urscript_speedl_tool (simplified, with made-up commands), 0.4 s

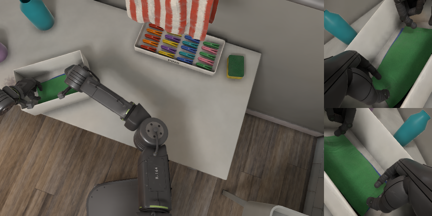R -331 916 330, -3 99 -10, -58 7 81, 12, tips 13 22 105, 13 57 105, 5 36 62, -8 34 56, -18 32 50. L -473 914 283, 8 99 -7, -7 -7 -100, 13, tips 13 -22 105, 13 -57 105, 5 -37 62, -9 -34 55, -18 -33 50. Camera 970, 1 97 24, 100 -1 0

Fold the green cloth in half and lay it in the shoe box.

right: speedl(in_tool([0.005, -0.020, -0.117, -0.41, 0.23, 0.12]), a=5)
right: rq_move(219)
right: set_thumb([0.000, 0.000, 0.000])
right: set_index([0.000, 0.000, 0.000])
right: set_middle([0.000, 0.000, 0.000])
right: set_ring([0.000, 0.000, 0.000])
right: set_little([0.000, 0.000, 0.000])
left: speedl(in_tool([0.005, 0.021, -0.117, 0.42, 0.22, -0.12]), a=5)
left: rq_move(215)
left: set_thumb([0.000, 0.000, 0.000])
left: set_index([0.000, 0.000, 0.000])
left: set_middle([0.000, 0.000, 0.000])
left: set_ring([0.000, 0.000, 0.000])
left: set_little([0.000, 0.000, 0.000])
